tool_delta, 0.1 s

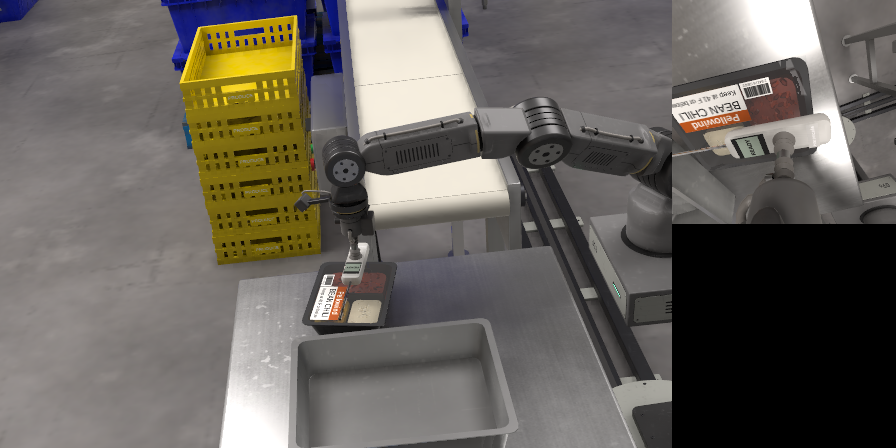R -69 910 1413, 0 100 0, 16 0 99, 0. Base. Camera 1869, -6 51 86, 99 12 0

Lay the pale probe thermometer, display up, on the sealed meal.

R502499515500500500500 B500500500
